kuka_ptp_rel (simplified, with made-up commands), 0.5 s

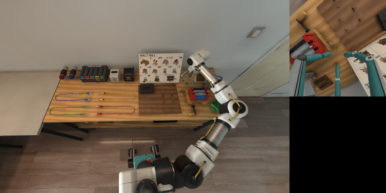R joints 117 54 -102 78 98 -94 4, 676 -459 185, 4 -1 -100, 95 32 4, 46, tips 0 -31 199, 24 14 200, -25 14 199. Torso joints 254. Base. Camera 151 -19 979, 47 -6 -88, -13 -99 -1

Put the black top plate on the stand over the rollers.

PTP_REL {A1 -2.61, A2 -10.81, A3 2.13, A4 -0.11, A5 1.83, A6 0.84, A7 -12.36}
GRIP(66.9)
SET_thumb({thumb_x 0.0, thumb_y -5.5, thumb_z 0.0})
SET_index({index_x 6.1, index_y 3.8, index_z 0.1})
SET_middle({middle_x -4.8, middle_y 2.9, middle_z 0.0})
SET_torso({t1 -1.7})
